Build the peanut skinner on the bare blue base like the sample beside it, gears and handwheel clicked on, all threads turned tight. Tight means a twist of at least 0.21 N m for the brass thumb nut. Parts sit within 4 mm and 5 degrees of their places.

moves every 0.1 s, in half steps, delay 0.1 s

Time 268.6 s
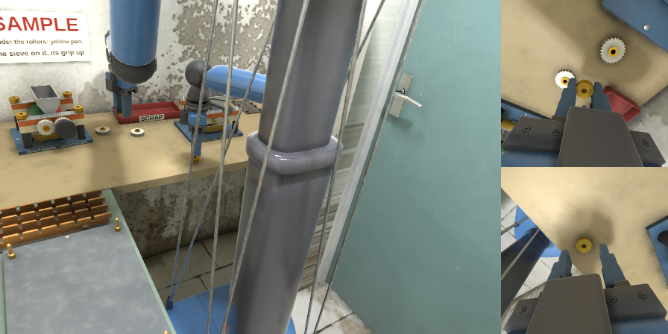C531 R474635492501600500486500599047e551569472 L411627526500600500419500559026e442561452

hold
hold
R500500500
R500502500
R500512497
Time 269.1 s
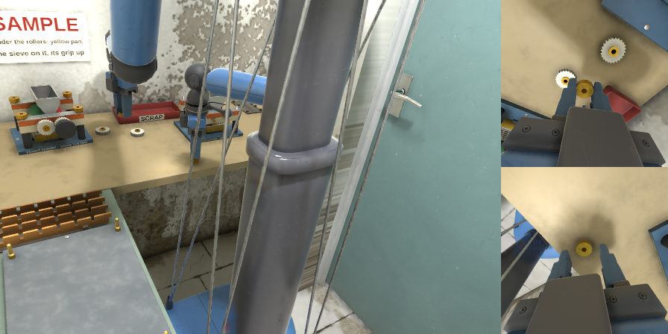C531 R474637492500600500486500599047e551569472 L411627526500600500419500559026e442561452

R500522497
R499526498
R500526500
R500516500
hold
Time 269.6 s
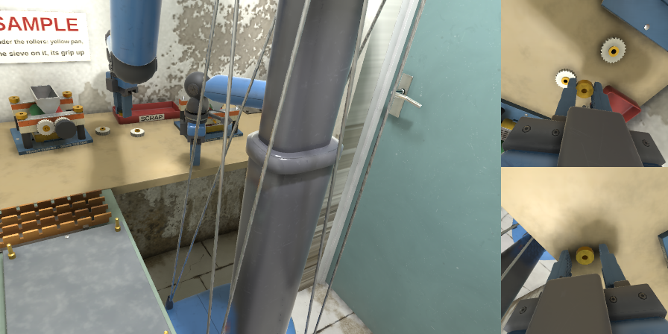C531 R474643491500600500486500599047e550569472 L411627526500600500419500559026e442561452

hold
R502498499500500500460
R502500499500498500460
R500500500500498500460
R500500500500500500461
hold
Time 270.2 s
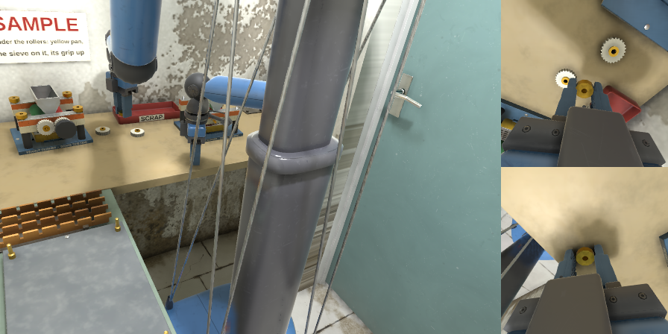C531 R474643491500600500485500599028e550569472 L411627526500600500419500559026e442561452

hold
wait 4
R501482502500496500500 L524488515500506500500
R504468509500488500500 L550478530500514500500
R513466523500472500500 L570470542500520500500
R522466536500456500500 L582464548500522500500
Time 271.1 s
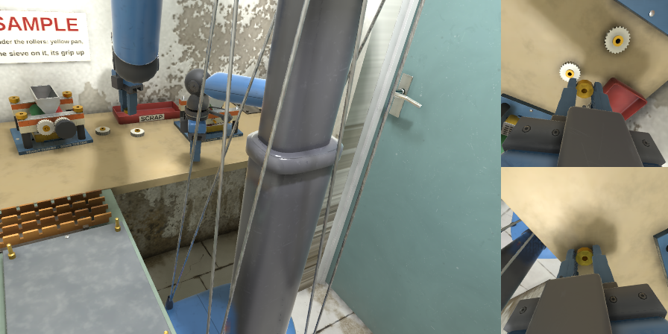C531 R474639492500600500481500598027e551569472 L416625529500600500423500563026e444560454

R528470547500444500500 L587462552500522500500
R529474551500436500500 L587464552499522498500
R527474552500434500500 L585462551499522498500
R527474552502436499500 L583464550500520500500
R525478546502452499500 L578470546500518500500
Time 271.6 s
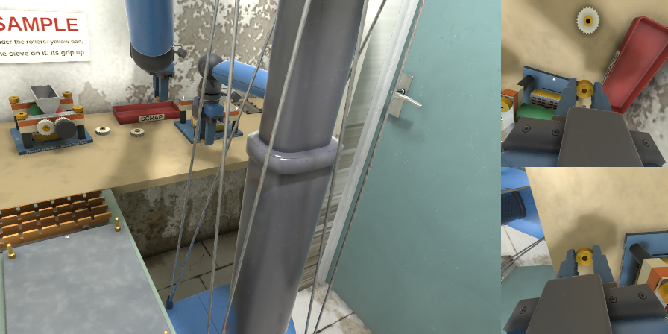C531 R481631505500600499433500575027e553569471 L440615543500600500438500578026e451556464

R520482535502472499500 L569478541500516500500
R510488520500486500500 L545498526502510499500
L521516511502504499500
L506516505
R499500498
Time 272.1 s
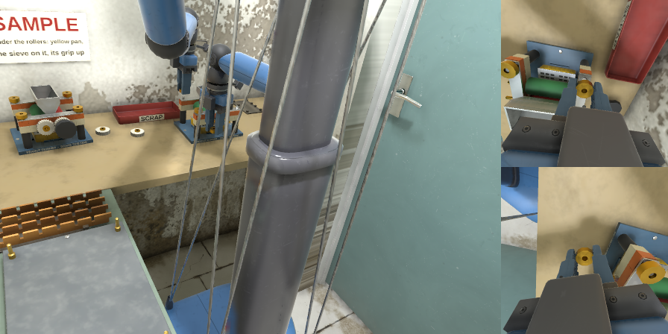C531 R485627513500600499417500555027e553569470 L455613552499600500448500585026e456550473

L499500498
hold
hold
hold
L500500500
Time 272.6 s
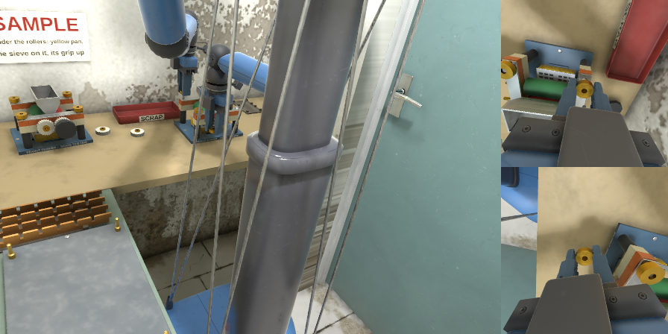C531 R485627513500600499417500555027e553569470 L455613553500600500448500585026e456550473

L500504497
L500508497
L500510497
L500510500
L500510500
